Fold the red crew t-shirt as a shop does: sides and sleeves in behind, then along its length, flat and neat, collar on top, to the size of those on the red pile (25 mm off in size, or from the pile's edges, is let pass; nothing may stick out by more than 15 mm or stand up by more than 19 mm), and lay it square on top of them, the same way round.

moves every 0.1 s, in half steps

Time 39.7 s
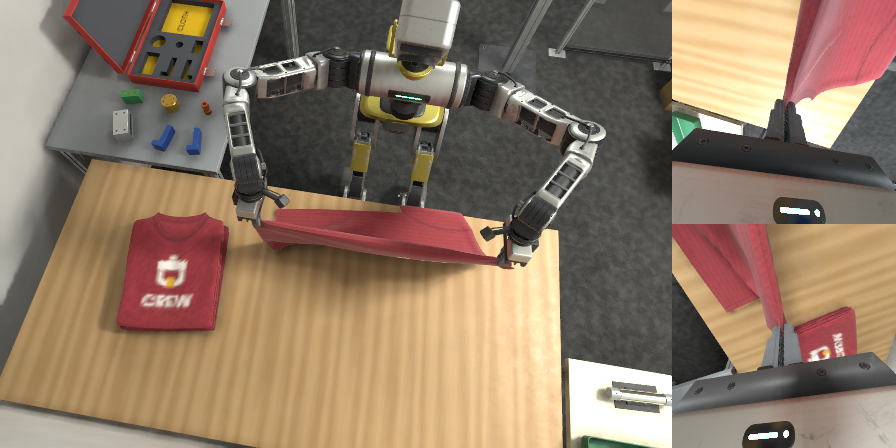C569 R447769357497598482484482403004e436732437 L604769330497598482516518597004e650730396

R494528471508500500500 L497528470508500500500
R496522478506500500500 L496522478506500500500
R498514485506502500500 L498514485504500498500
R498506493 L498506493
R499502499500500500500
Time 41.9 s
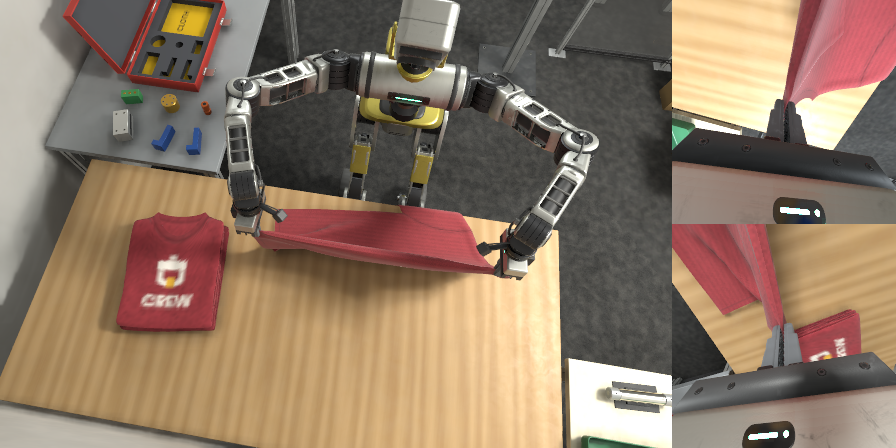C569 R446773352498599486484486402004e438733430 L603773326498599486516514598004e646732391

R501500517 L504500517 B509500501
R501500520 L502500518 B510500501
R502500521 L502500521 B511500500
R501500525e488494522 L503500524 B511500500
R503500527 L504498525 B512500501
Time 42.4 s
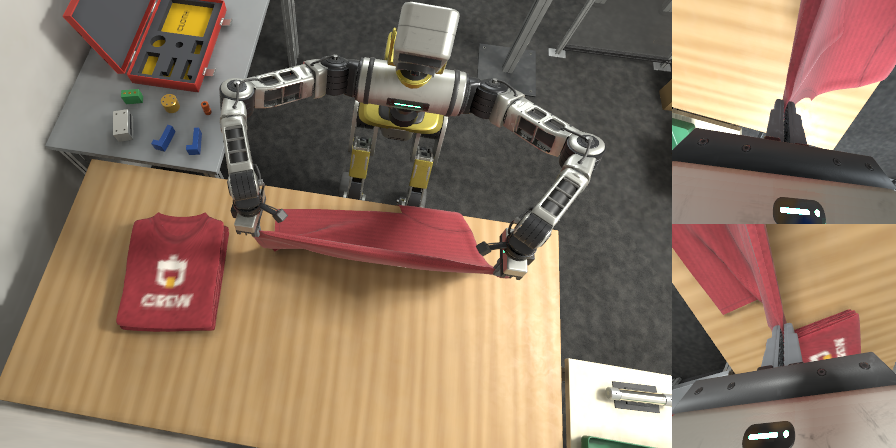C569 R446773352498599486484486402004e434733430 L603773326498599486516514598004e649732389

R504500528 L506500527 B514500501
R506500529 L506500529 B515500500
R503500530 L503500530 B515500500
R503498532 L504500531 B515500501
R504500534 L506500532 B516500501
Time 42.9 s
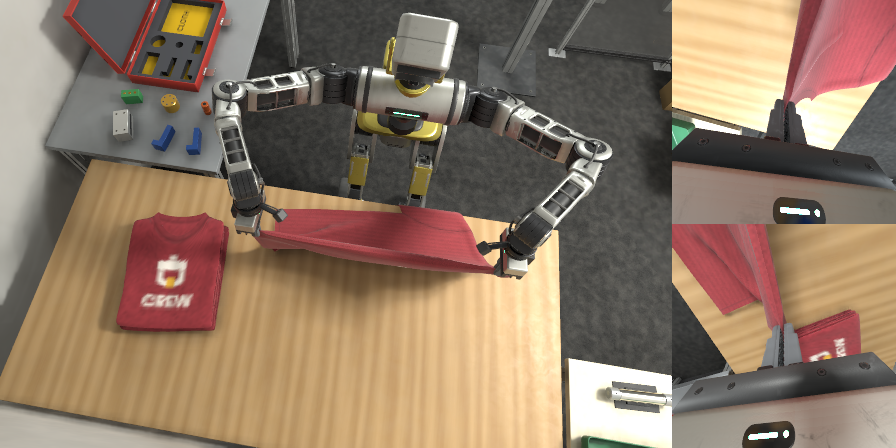C569 R446773353498599486484486402004e429734428 L603773326498599486516514598004e653733385

R504500534 L506500532 B517500501
R504500534 L503500532 B517500501
R504500534 L504500534500502500500 B517500501
R502500537501502501500 L504500534e517498520 B517500500
R502500537 L503500532 B517500500
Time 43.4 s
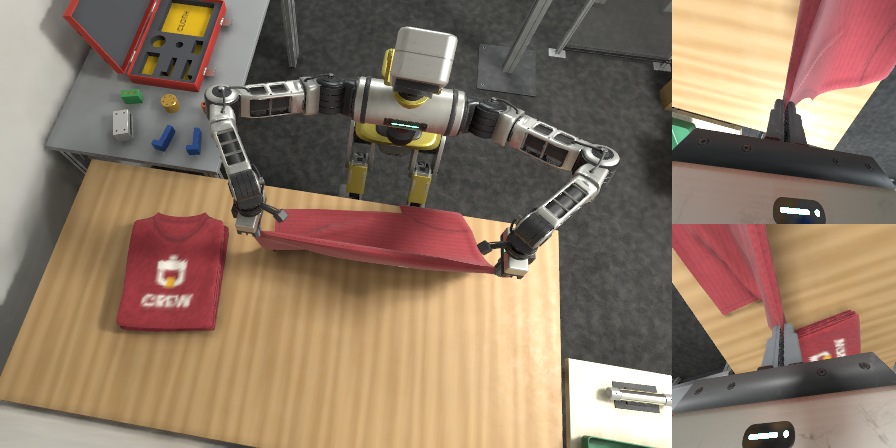C569 R446773353497599486484486402004e425736426 L604773326498599486516514598004e657734382

R503500535 L503498532 B517500501
R506498532 L506498532 B516500501
R506498532 L507500531 B516500501
R503500532 L504500531 B516500500
R501502531 L503500530 B515500500
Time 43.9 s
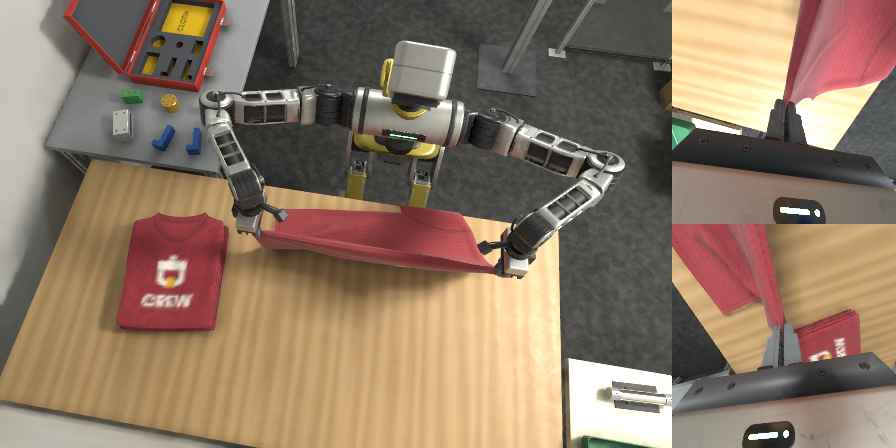C569 R446773352497599486484486402004e421739424 L604773326498599486516514598004e660735378

R503500530 L503500530 B514500501
R504498528 L504500528 B514500501
R504500525 L504500525 B513500501
R503500524 L502500521 B512500500
R501500525 L502498521 B511500500
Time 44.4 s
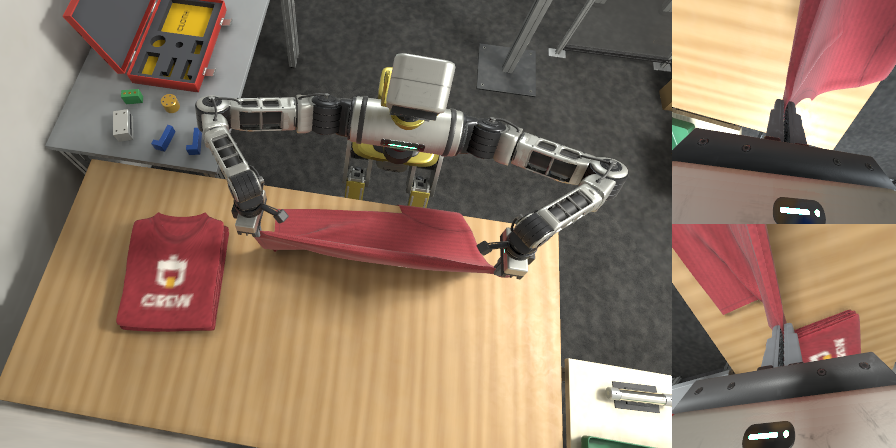C569 R446773352497599486484486402004e418741422 L603773326498599486516514598004e662737374

R502500521 L504498520 B510500500
R501500517 L504500517 B508500501
R501500514 L502500515 B507500501
R501500514 L502500513 B506500500
R501500511 L500500508 B505500500
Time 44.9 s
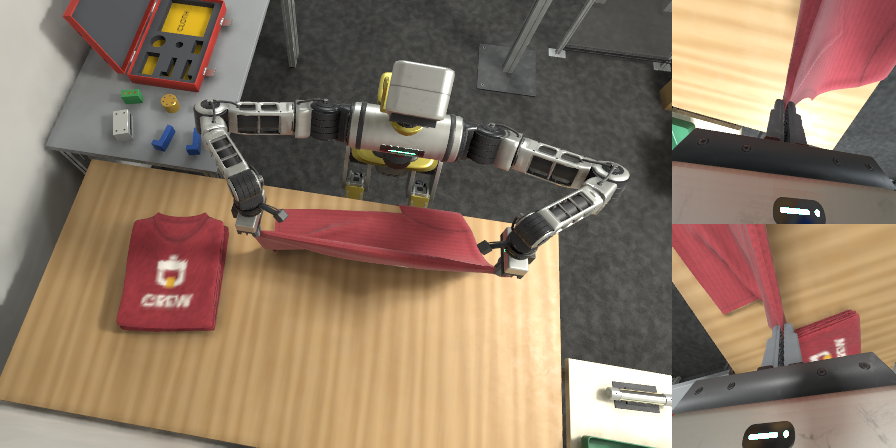C569 R446773353497599486484486402004e417743421 L604773326498599486516514598004e663738373

L500500506 B504500500
R502498504 L502500504
R500500503
hold
hold
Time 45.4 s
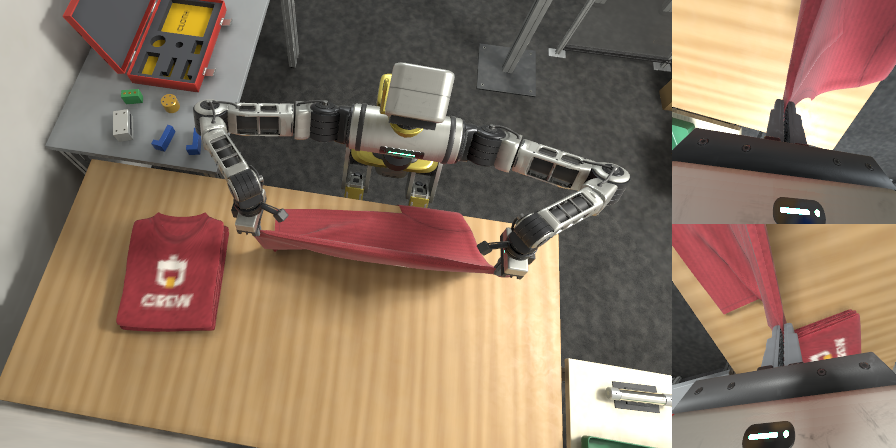C569 R446773353497599486484486402004e417743421 L604773326498599486516514598004e663738372

L500500500
hold
hold
R500500500
hold
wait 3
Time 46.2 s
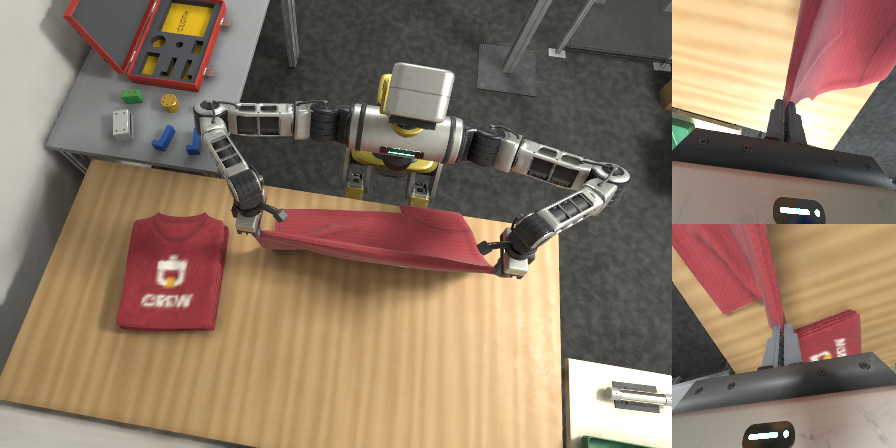C569 R446773353497599486484486402004e417743421 L603773326498599486516514598004e663738372

R498504496 L500504494
R497510489 L499510489
R496518480503500500500 L498518482503500500500
R496522475 L497522476
R494526471503500500500 L496528469504500498500
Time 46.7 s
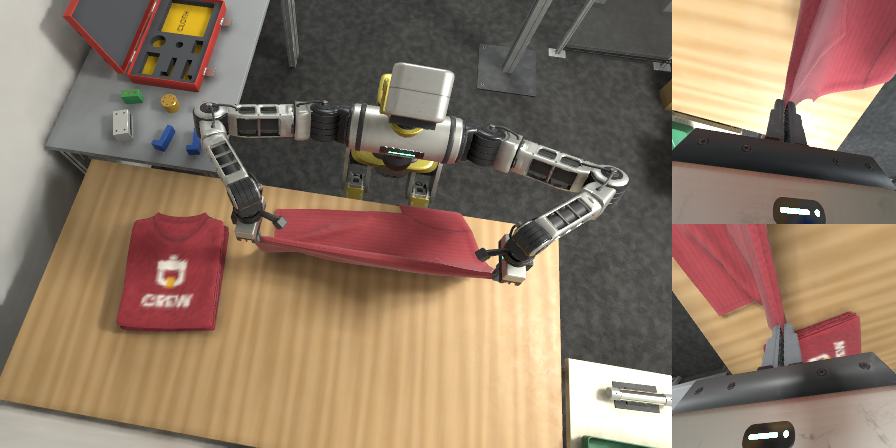C569 R446777349498599488484488402004e417743418 L603777323498599487516513598004e662738370

R494530468504500498500 L496530466504500498500
R494532465504500498500 L495532463503500500500
R494532465503500500500 L497532465503500500500
R493532466504500501500 L497532465504500498500
R491532465 L497530465504500498500
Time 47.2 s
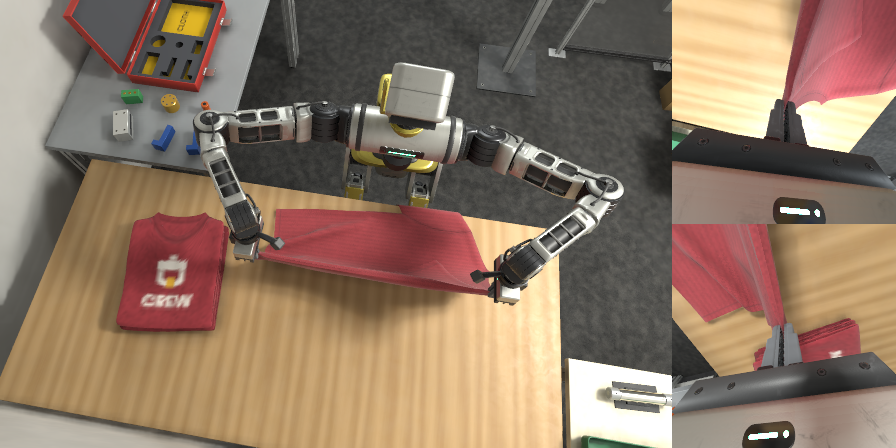C569 R444785340498600492484492402004e418742410 L602785313499600492516509598004e658739363

R493532464503500500500 L497530465503500500500
R494530465504500498500 L496532466503500500500
R496530466504500498500 L494532465504500498500
R494532465503500500500 L497532465504500498500
R493532466504500501500 L497530465503500500500
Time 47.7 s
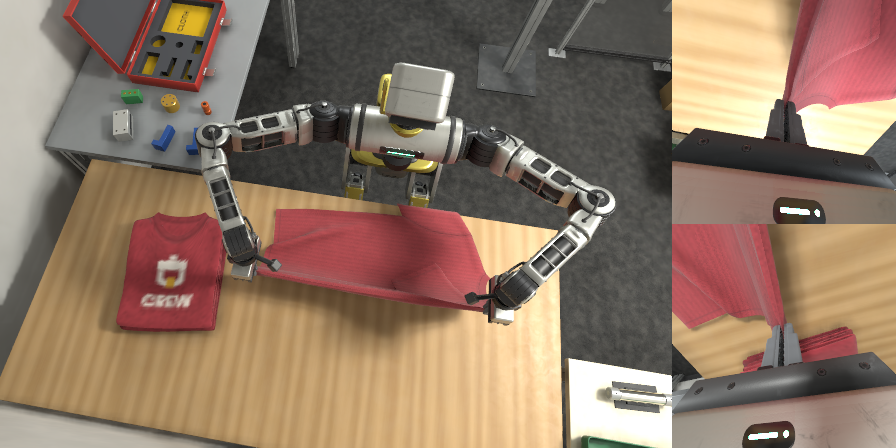C569 R442794330500600495484495401004e421743402 L600794304499600496516504599004e652741357

R494530465504500501500 L497530465503500500500e476500476
R494530465503500500500 L495532463504500498500
R494532465503500500500 L494532465
R494532465503500500500 L496532466503500500500
R494530465503500500500e521500462 L497530465503500500500
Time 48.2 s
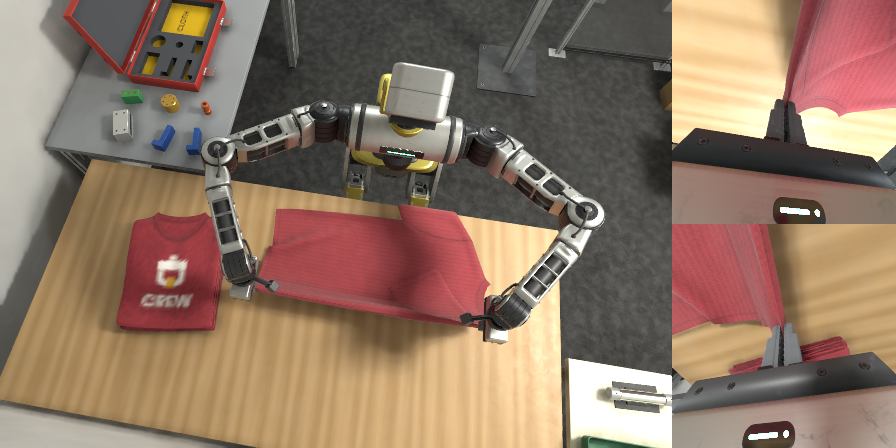C569 R440803321500600499484499401004e425745392 L598803294500600499516501599004e645742350

R494532465e520506467 L495532463
R493530464e520510467 L494532465
R494532465 L495532463
R494532465 L497532465
R494534465 L495532463
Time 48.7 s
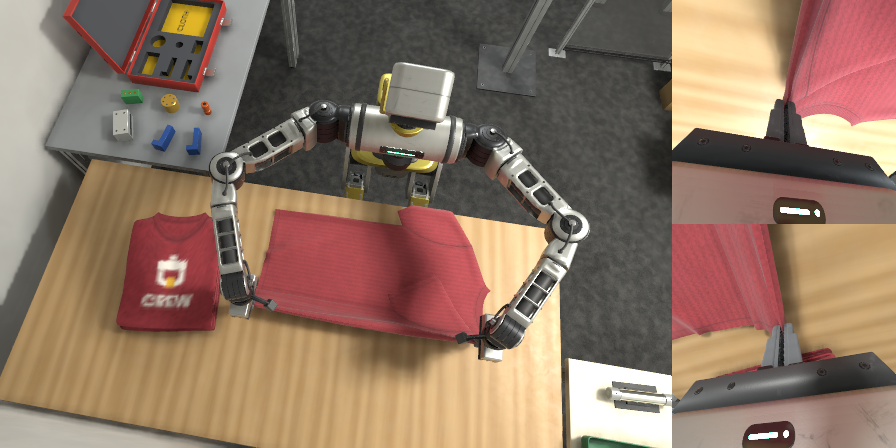C569 R439811311500600500484500401004e430747382 L597812285500600500516500599004e637747344

R494532465 L494530465
R495530463 L495530463
R494528462 L495530463
R492528461 L494530462
R492528461 L495528461
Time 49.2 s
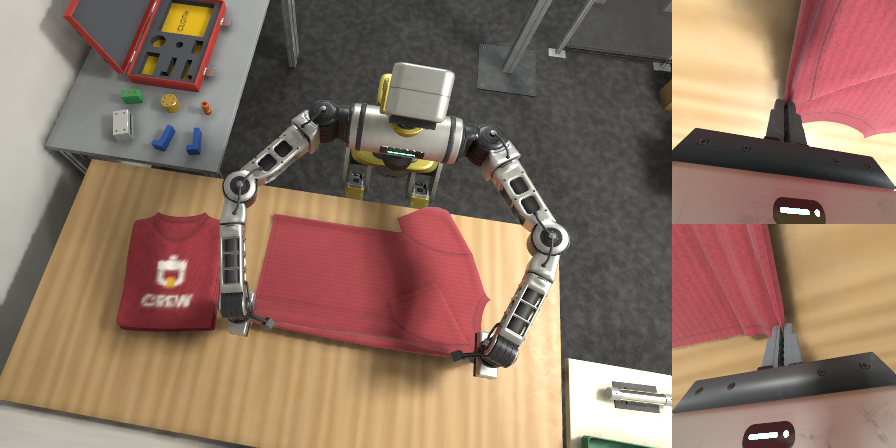C569 R437820301500600500484500401004e439753372 L595820275500600500516500599004e627752339

R495524463 L495522463
R496520469 L496518469
R495514476 L497514476
R496510483 L498510482
R498504490 L500506492
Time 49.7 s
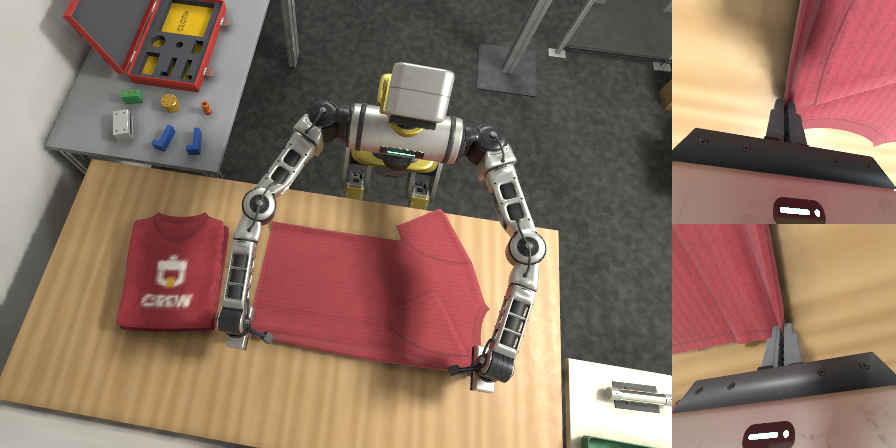C569 R436825294500600500484500401004e450758364 L594825267500600500516500599004e615757335

hold
hold
hold
R500500500500500500510 L501500499501500499510
R499500499500500500527 L500500497501500499527
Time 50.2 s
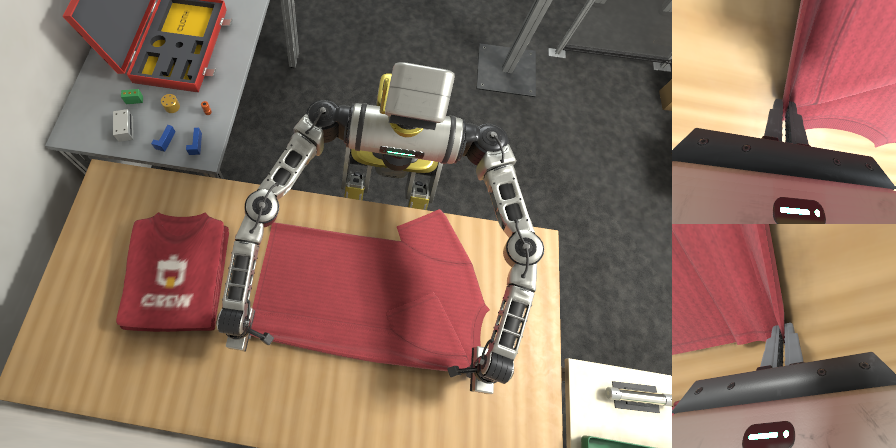C569 R436825293500600500484500401014e451759363 L594825267500600500516500599014e614757335

R498500496 L497500497
R501500496500500500519 L498500496500500500519
R501500496 L498500496
R501498496500500500511 L498498496500500500511
R500496497 L500494497
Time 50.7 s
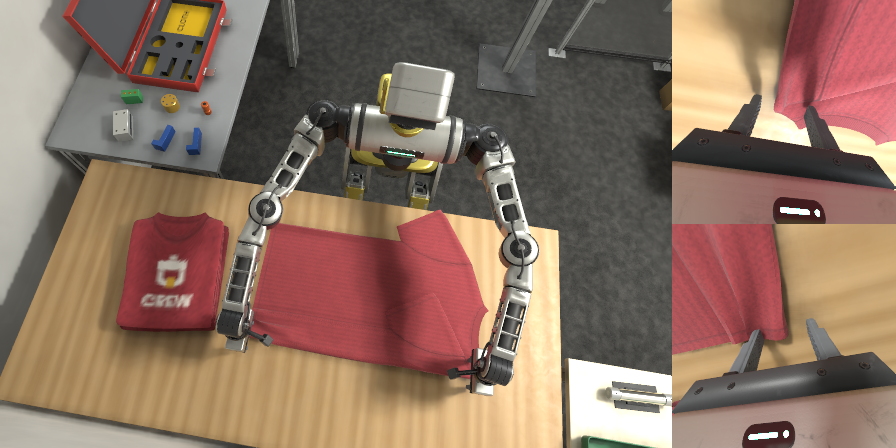C569 R436825292500600499484499401061e454759361 L594825266500600500516500599061e612758335

R500490500 L500490500
R500478500 L500478500
R500466500 L500466500
R500450503 L500450503
R499436507500500500494 L502436507500500500494
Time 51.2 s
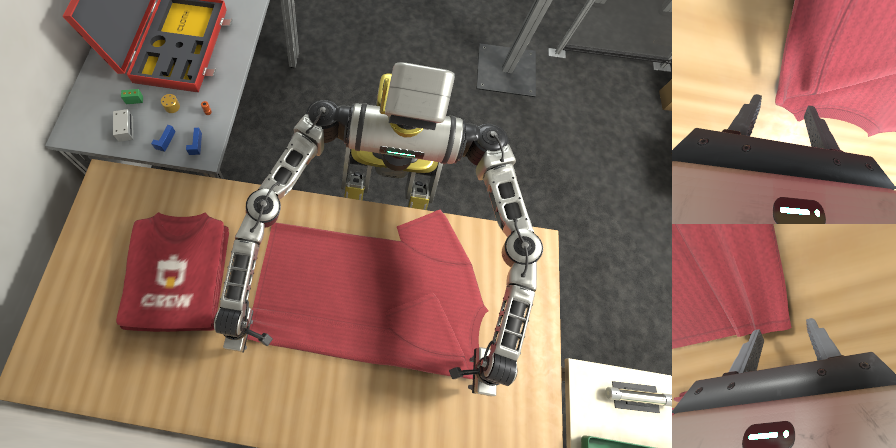C569 R436817292500600499484499401061e451755363 L594817266500600500516500599061e614754335

R501426514 L502424513
R504422522501500499490 L502422521500500500495
R506424532 L504426534
R506432541500502500497 L506432541501500501497
R506450541 L506450541
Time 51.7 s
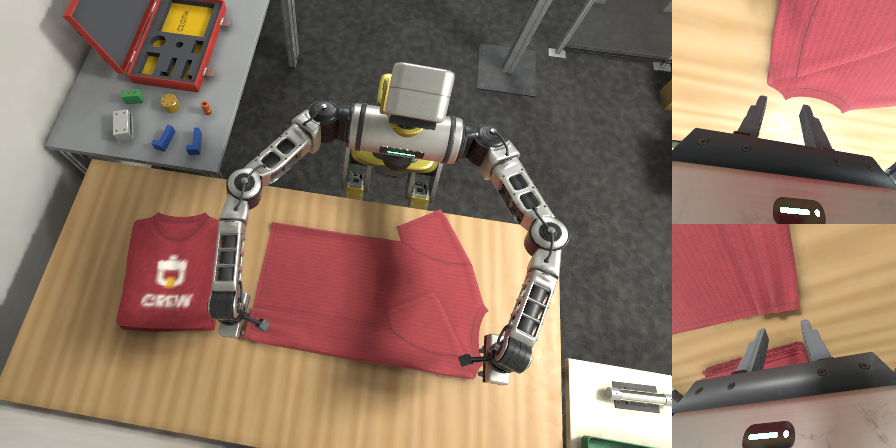C569 R437797299500600499484499401047e441743371 L595797273500600500516500599047e625743339

R506470535 L504470534
R504488520 L504488520
L502496507500500500500
hold
R500500500
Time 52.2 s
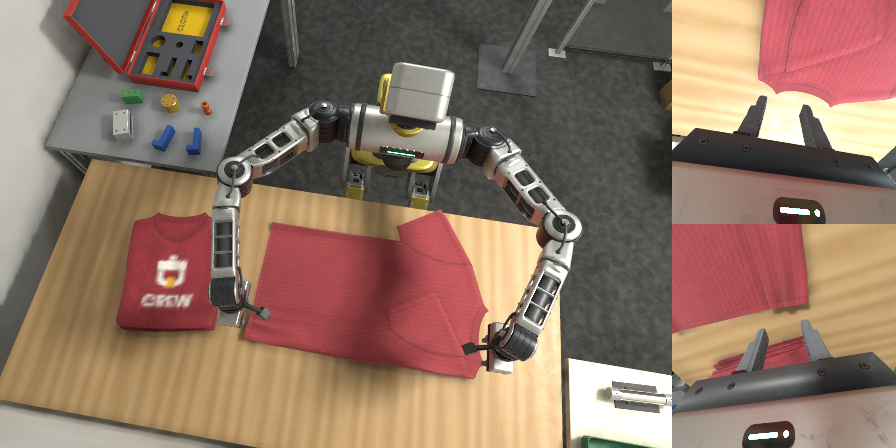C569 R437793304500600499483500401047e436741376 L596793278500600500516500599047e630740341

B499500500
R500500500 B492500500
B479500500
B464500500
B452500500
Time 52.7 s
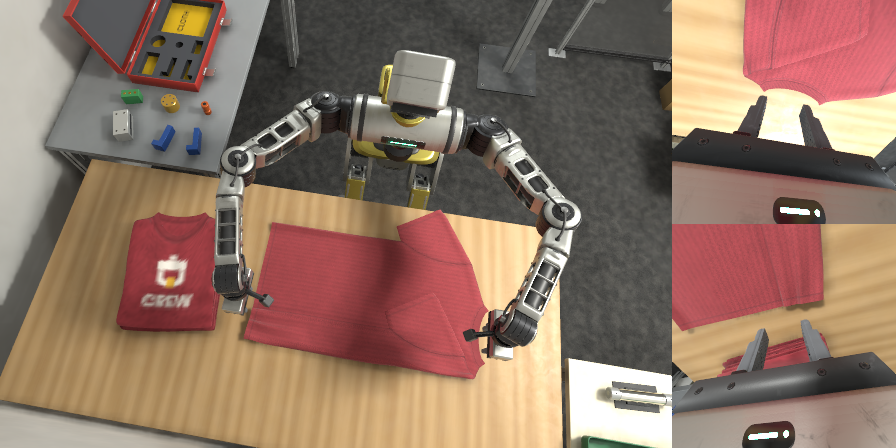C569 R439793314500600500483500401047e438741384 L598793288500600500516500599047e631740349

B444500499
B441500499
B442500499
B448500500
B458500500
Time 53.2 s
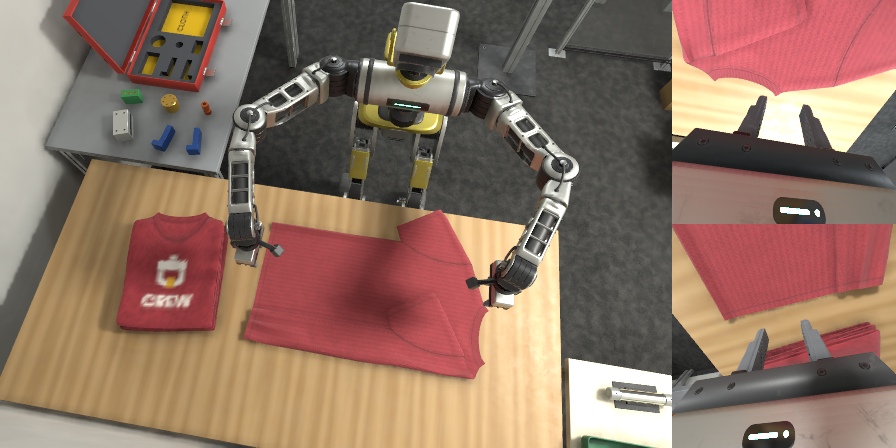C569 R444793345500600499483499401047e443741414 L602793318500600500516500599047e636740379

B471500500
B486500500
hold
hold
hold
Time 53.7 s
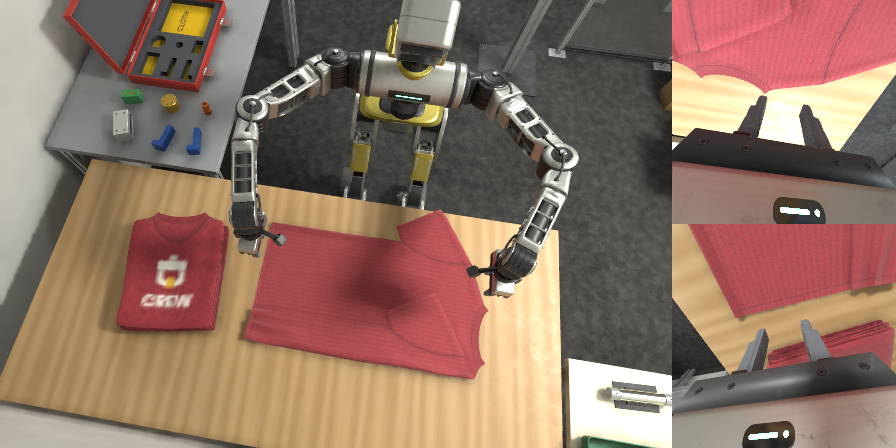C569 R445793350500600500483500401047e444741422 L603793323500600500516500599047e638740387

hold
hold
hold
R502500504 L495500512
R502500510 L490500523
R502502515 L483500536
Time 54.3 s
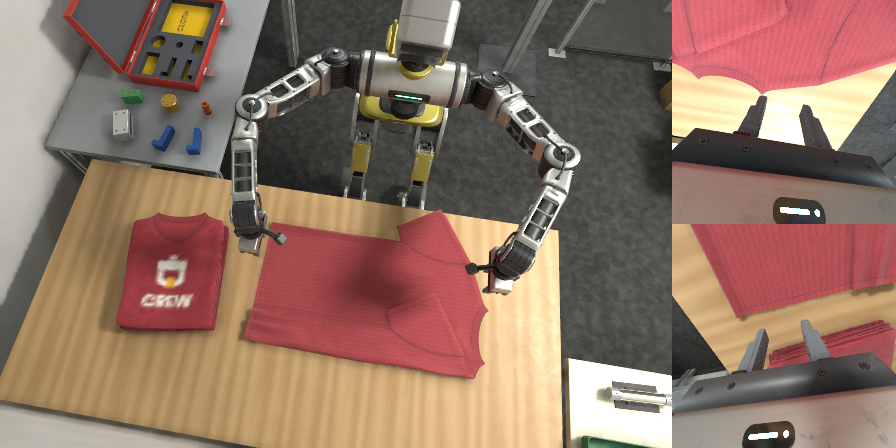C569 R445793351500600500483500401047e443741423 L602793326500600500516500599047e639740387

R504504520500500500497 L475504548500500500497
R505506524 L472506558
R506508527 L471508565
R506512527 L469512567
R506514527 L471514565
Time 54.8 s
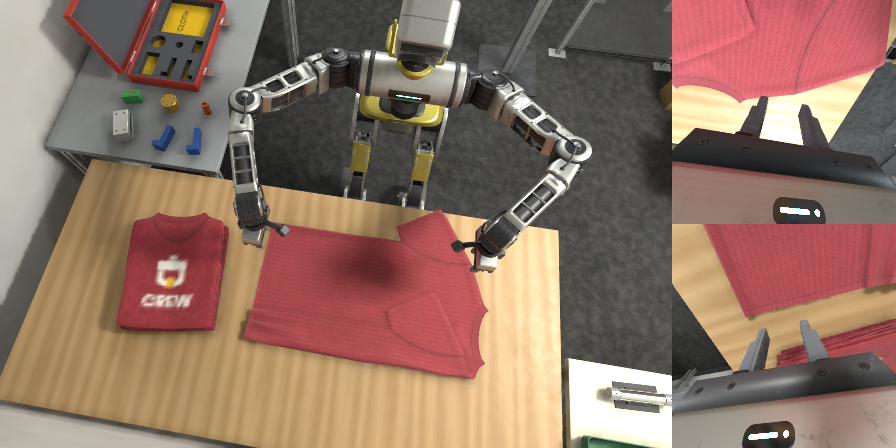C569 R447795357500600499483499401044e438742429 L595795341500600499516501599044e647740392

R507516528 L472516564
R507518528500500500497 L475518563501500501497
R507520528 L476522562
R506522527 L475522561e506498505
R506524527 L476524559
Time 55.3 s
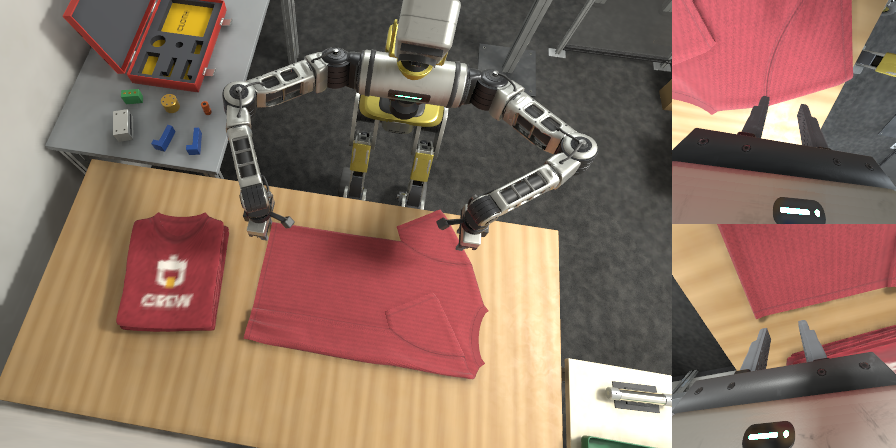C569 R449800365500600499483499401041e434744435 L588801358500600500516500599041e651741394

R507526528 L479524556
R507528528 L481528556
R507534525 L483534555
R506542527 L483542555
R507546525 L484546550
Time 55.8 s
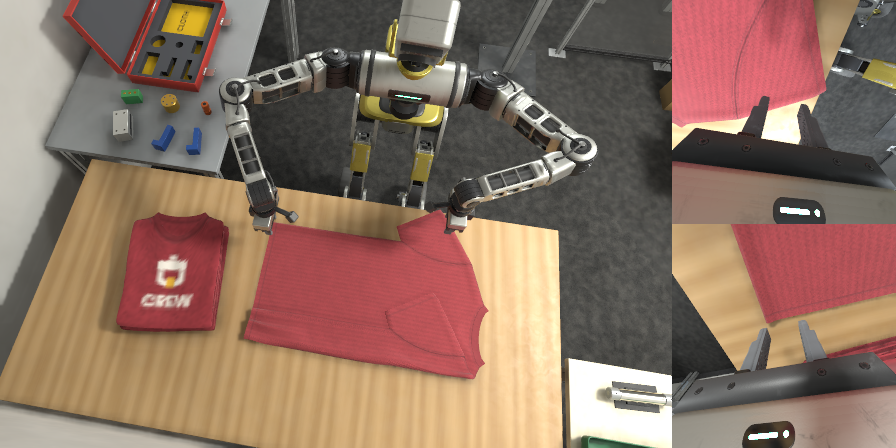C569 R451809372500600499483499401041e430747441 L583809374500600500516500599041e652743395

R505546524 L487546545
R505542518 L488542537
R505534515 L493534529
R503522511 L495522520
R500512506 L496512510
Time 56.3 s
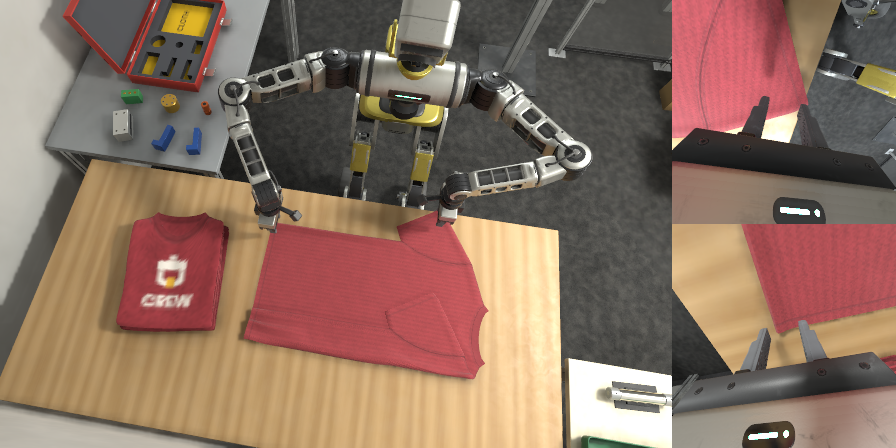C569 R452819377500600499483499401041e429750444 L581819383500600500516500599041e651748393

hold
R500500500 L500500500
hold
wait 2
L500500497
R500500497
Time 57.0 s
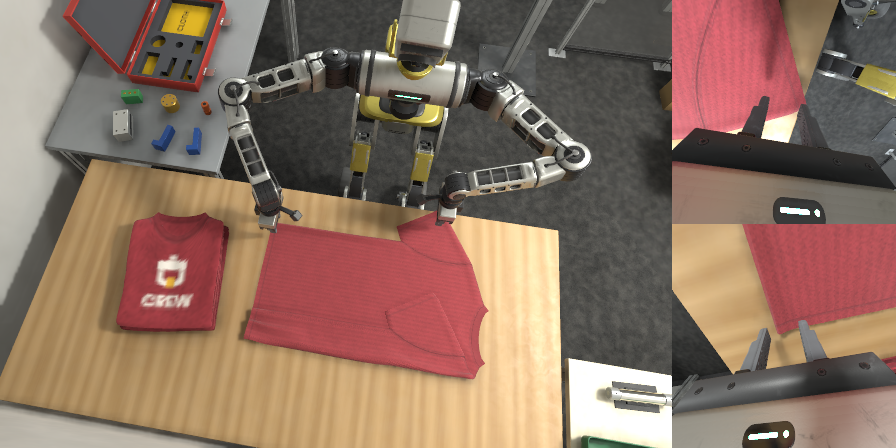C569 R452820377500600499483499401041e429751444 L581819383500600500516500599041e650748393

hold
hold
hold
R500504500 L500504500
R500508500 L501508499
R500512500 L501514499
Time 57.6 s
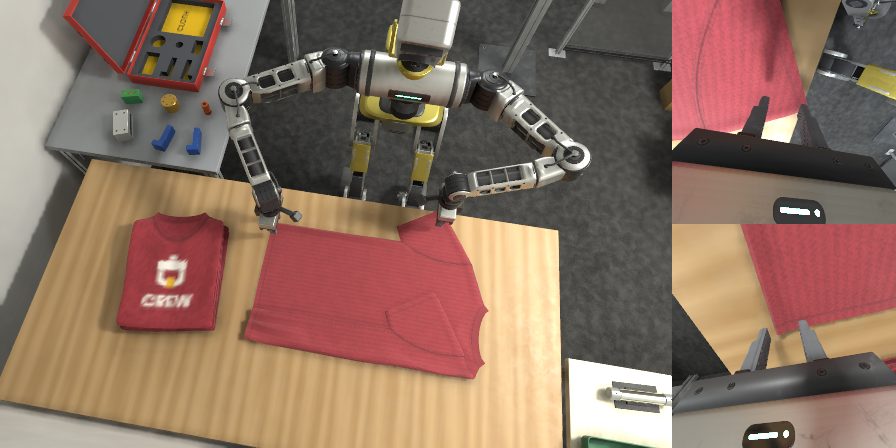C569 R452820376500600499483499401041e429751444 L581820383500600500516500599041e650748393

R500518500e503500494 L501516499
R500522500e503500494 L501520499
R500522500500498500500 L504522498
R500520500 L504522498e499502499
R500518500 L501520499
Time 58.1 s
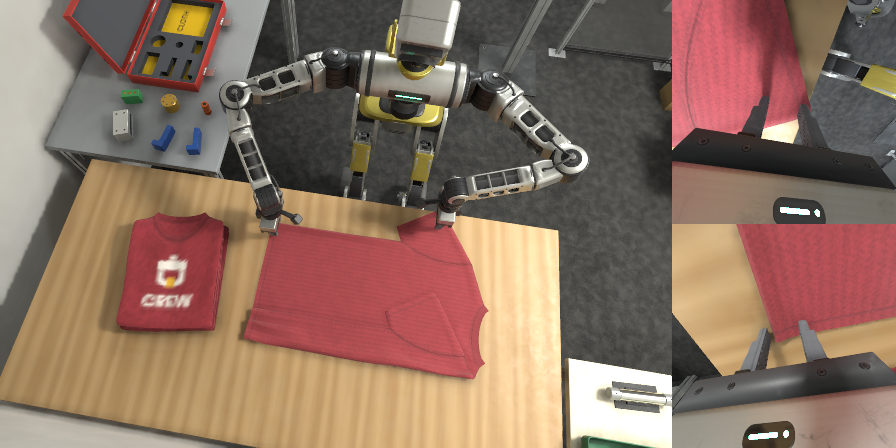C569 R452826376500600500484500401041e429752442 L582826383500600500516500599041e650750393

R499514499 L501514499
R499510499 L503510500
R500506500 L501504499500500500497
hold
hold
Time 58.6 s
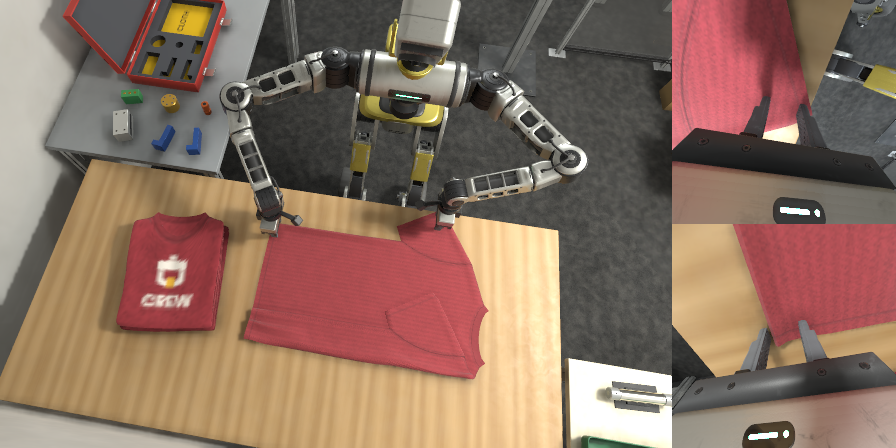C569 R452828376500600499484499401041e430752442 L582828382500600500516500599038e650751392

hold
hold
hold
R500502500501500499494 L500502500500500500496
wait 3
R500502500501500501494 L500504500500500500494
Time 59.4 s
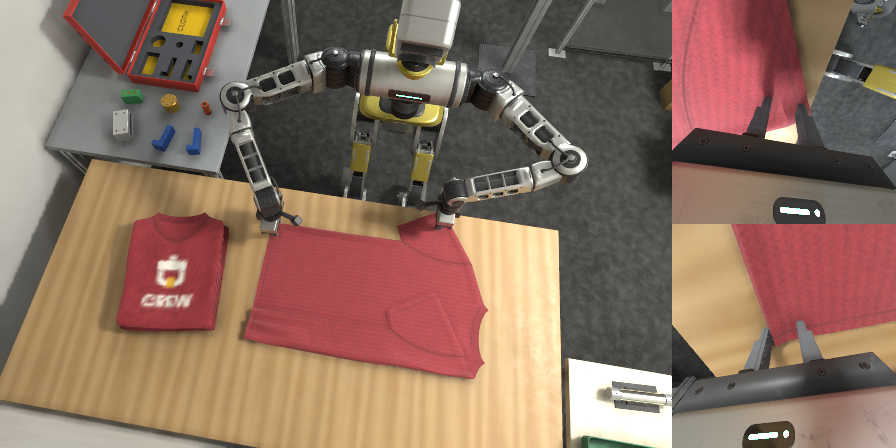C569 R452828376500600499484500401035e430752442 L582828382500600500516500599034e650751392

hold
hold
hold
R500504500500500500494 L500502500501500499494
hold
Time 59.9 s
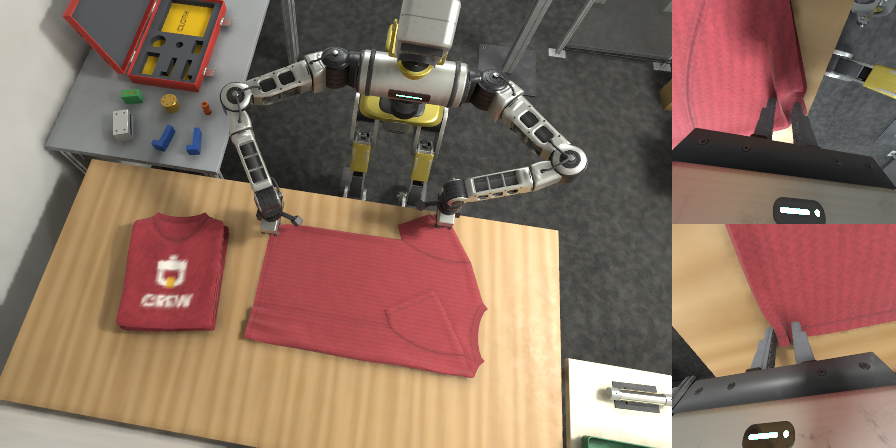C569 R452828376499600499484499401023e430752442 L582828382500600500516500599023e650751392

R500502503 L500504500500500500500
hold
R499502501501500499494 L501502501500500500494
hold
R500502500
hold
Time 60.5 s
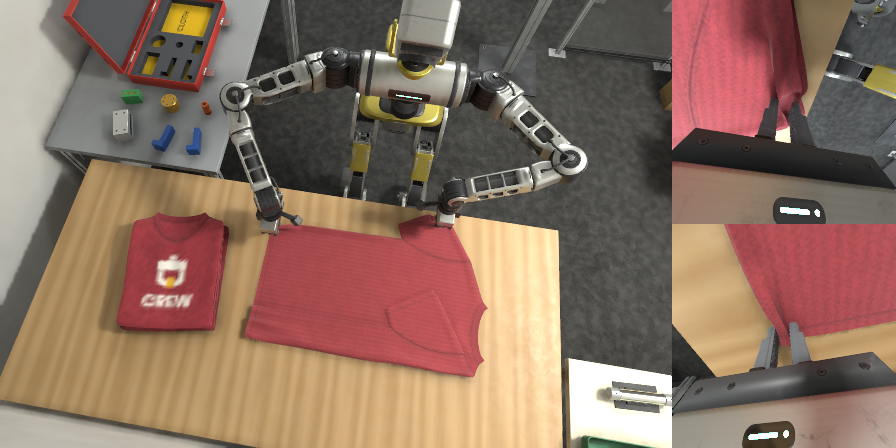C569 R452828376500600500484500401017e430752442 L582828382500600500516500599017e650751392

R500504500500502500494 L500504500500500500494
hold
hold
hold
R499502501501500501497 L501502501500500500497
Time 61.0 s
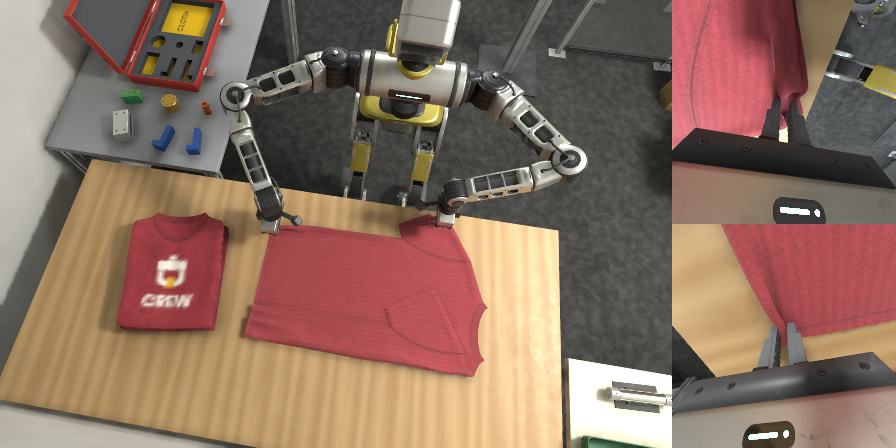C569 R452828376500600499483499401008e430752442 L582828382500600500516500599007e650751392

R499502501501500501504 L501502501500500500497
L500504500501500499497
hold
R500504500501500499490 L500502500500500500500
hold
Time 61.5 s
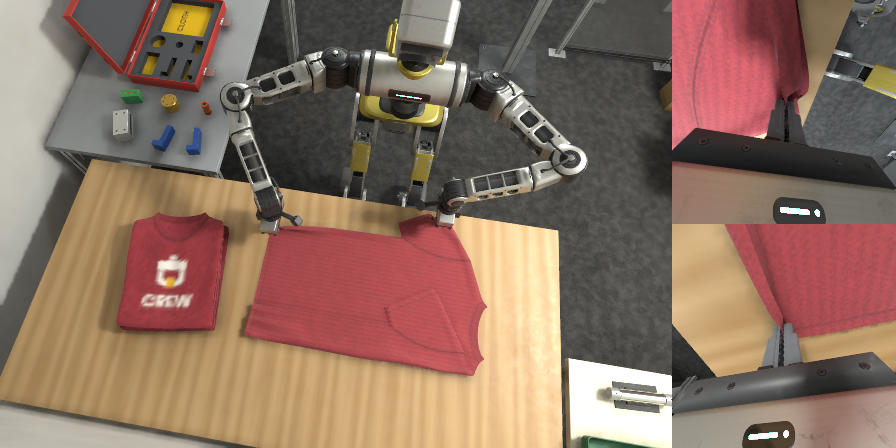C569 R452828376500600500483500401004e430752442 L582828382500600500516500599003e650751392

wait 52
R501500501 L500498503
R500496503 L500490506
R500492506 L502482507
R502488510 L502476510
R502486513 L501474514
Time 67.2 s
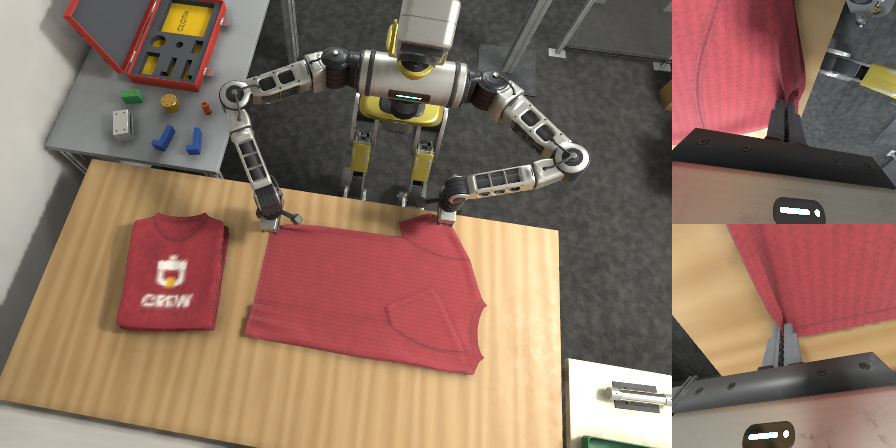C569 R452826378500600500483500401004e429752443 L582824384500600500516500599003e651749393

R502488515 L501474517503500500500
R502488521 L502478521504500498500
R504490525 L505480524504500498500
R504492528 L506480527506500500500
R506492529 L506482529506500500500
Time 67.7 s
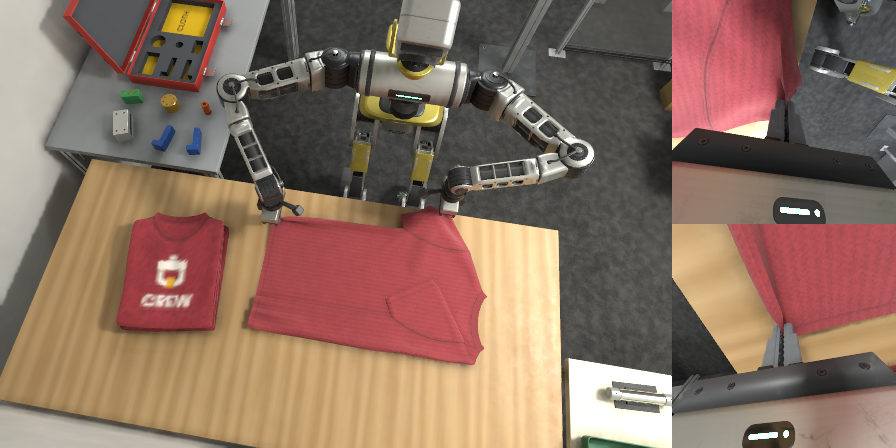C569 R453823384500600500483500401004e427751449 L583818389500600503516497599003e653747395

R506492532 L504484534507500498500
R505494537 L505486537
R505496539 L506488538506500500500
R505496542 L506490538506500500500
R505496539 L506492538504500498500
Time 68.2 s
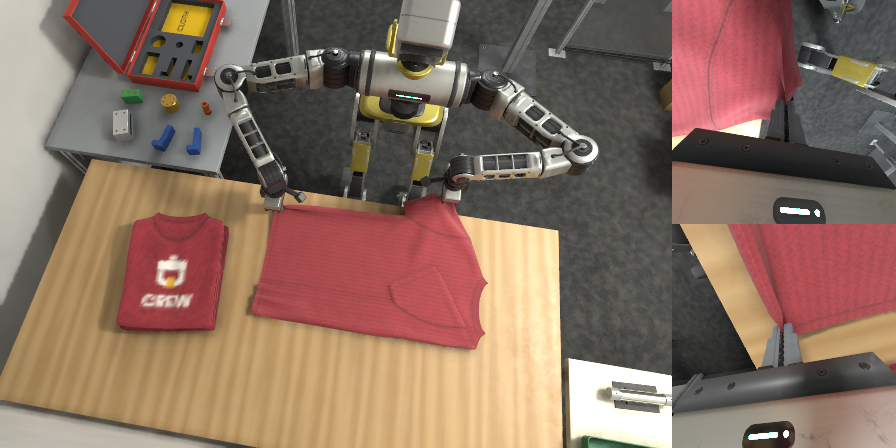C569 R455822394500600500483500401004e425752457 L585814399501600508516492598003e655746397

R505498537 L506496535504500498500
R504500528 L506498527e504494504
R502500521 L502500518503500500500
L500500508
hold
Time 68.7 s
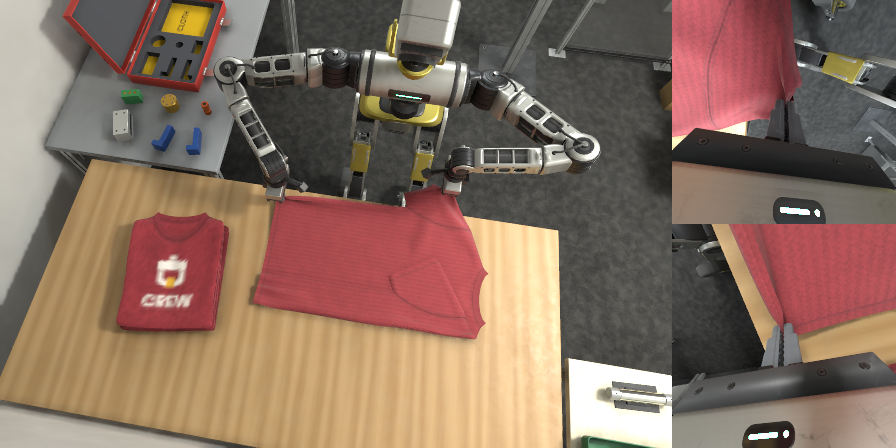C569 R455821400500600500483500401004e424752463 L586814405502599510516490598003e655745397

L501500501
R501500501
hold
hold
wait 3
R500498497 L498494496
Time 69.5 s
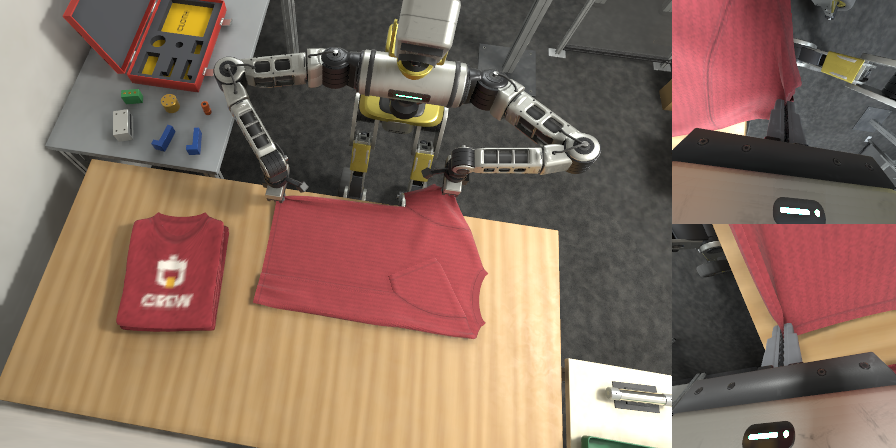C569 R456821400500600500483500401004e424752463 L586814405502599510516489598003e656745397

R498494496 L498486490
R498490493 L498478485
R498488490 L498470479497500500500
R498486487 L494464473
R498484485 L493462469
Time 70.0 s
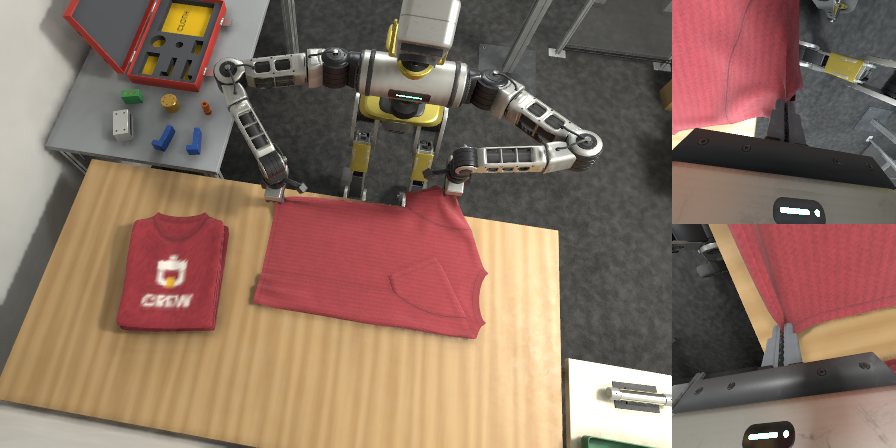C569 R455818398500600500483500401003e424752462 L585806400502600509516491598003e655742398

R498486485 L494464468497500500500
R498486485 L496466466
R496486483 L495468463
R498488482 L494470462499500501500
R498490482 L494474462497500500500
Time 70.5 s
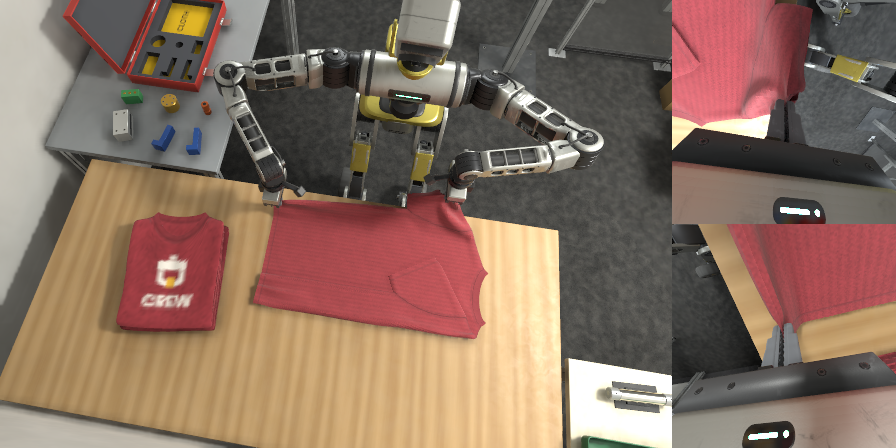C569 R454815393500600500483500401003e425750459 L583797390501600507516492598003e654739397

R499490483503498500500 L494476462497500500500e488486495
R496492483506500500500 L494476459497500500500e488484495
R498492482506500500500 L494476456497500500500e487486494
R498490482506500500500 L494476454494500500500
R496492480506500500500e510488471 L494478454
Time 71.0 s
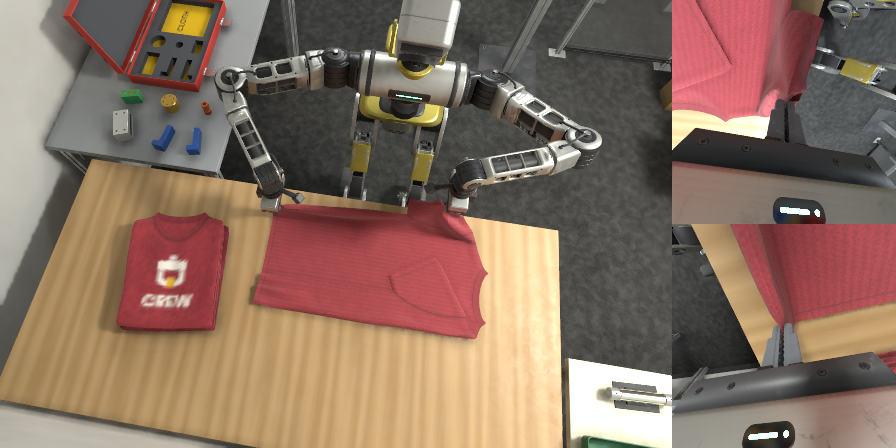C569 R454812388501600505484505401003e426749453 L581791379501600504516496599003e651736396

R496492480507500498500 L492480452497500500500
R498492479507500498500 L493482451497500500500
R498494479506500500500 L492484452
R496496480506500500500 L494488454496500502500
R496496480506500500500 L494492454
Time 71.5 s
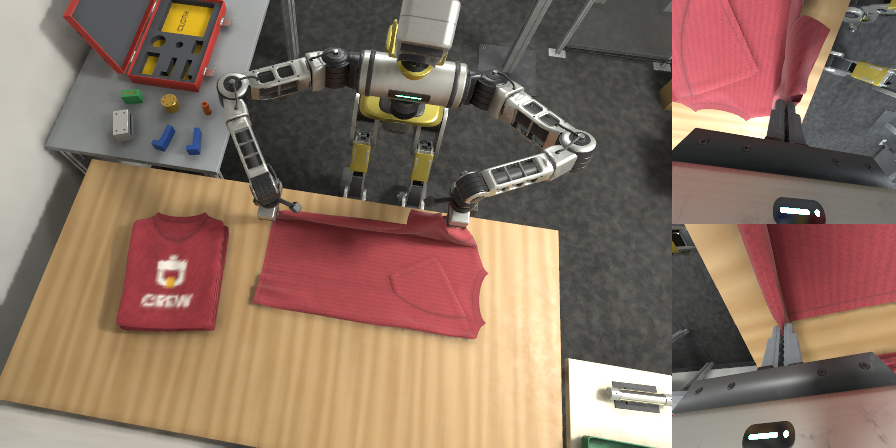C569 R453811383502599511484511402003e429747445 L579786366500600502516498599003e646734393

R496498480506500500500 L494494454497500500500
R496500480508500500500 L492498452497500500500
R498502482510500498500 L494502454497500500500
R498504482510500498500 L494508454
R496506480510500498500 L494514454e477502487
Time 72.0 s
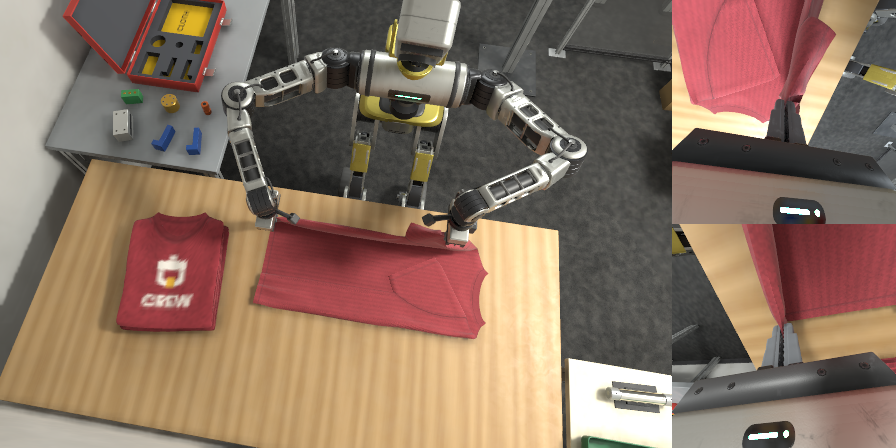C569 R452811378503598519484519403003e432747437 L577787353500600501516499599003e640735389

R496510480511500499500 L492518452e472502486
R496512480511500499500 L492520452
R496512480510500498500 L494524454
R498510482510500498500 L495528455
R498512485511500499500 L495528458
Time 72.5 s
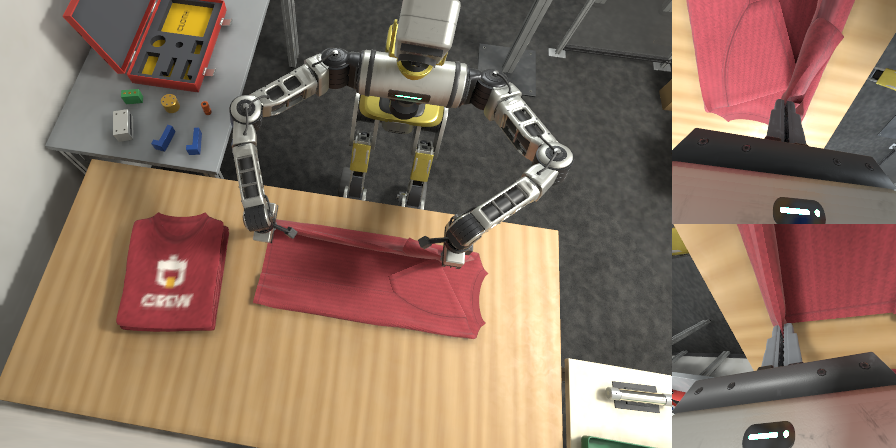C569 R451814372505596529484529406003e438749428 L575793341500600501516499599003e632738385

R498512487511500499500 L494528462
R499512489508500500500 L494528465
R500510492508500500500 L494530468
R500508492508500500500 L497532468
R498508493507500498500 L496534469
